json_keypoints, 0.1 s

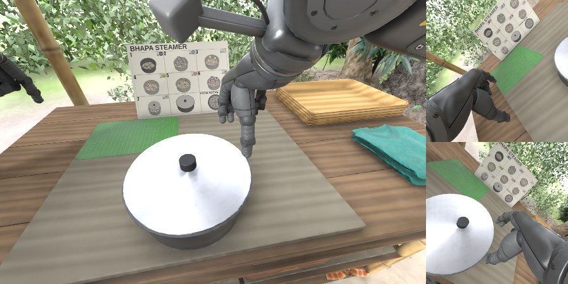R 434 -15 211, 0 0 -100, 95 31 0, 85, tips 15 -3 125, 24 97 125, 7 97 126, -10 40 66, -21 39 60. L 439 386 244, 0 0 -100, -100 0 0, 58, tips 15 3 125, 15 -96 126, 6 -43 75, -10 -40 66, -21 -39 59. Base. Camera 191 8 382, 77 6 -63, 6 -100 -1
{"right": {"points": [434.1, -15.7, 330.9, 384.3, -31.2, 210.8, 483.9, 0.9, 211.0], "thumb": [15.3, -2.9, 124.6], "index": [23.7, 97.0, 125.2], "middle": [6.7, 96.6, 125.6], "ring": [-9.8, 40.4, 65.7], "little": [-21.3, 38.7, 59.7]}, "left": {"points": [438.7, 386.4, 364.0, 399.7, 386.5, 244.1, 477.5, 386.4, 244.0], "thumb": [14.9, 3.0, 124.7], "index": [15.3, -96.3, 125.5], "middle": [6.0, -43.2, 74.5], "ring": [-9.7, -39.8, 65.7], "little": [-21.3, -39.1, 59.3]}, "base": [0.0, 0.0, 0.000]}

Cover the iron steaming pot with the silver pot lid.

{"right": {"points": [438.2, -72.7, 343.1, 388.2, -88.7, 223.2, 488.0, -56.6, 223.1], "thumb": [15.3, -2.8, 124.6], "index": [23.7, 97.1, 125.6], "middle": [6.6, 96.8, 125.6], "ring": [-9.8, 40.4, 65.5], "little": [-21.1, 38.7, 59.8]}, "left": {"points": [438.4, 386.9, 364.2, 399.5, 387.0, 244.3, 477.2, 387.0, 244.2], "thumb": [15.0, 2.4, 124.7], "index": [15.4, -96.1, 125.5], "middle": [6.0, -43.2, 74.2], "ring": [-9.8, -39.8, 65.5], "little": [-20.7, -39.3, 58.7]}}
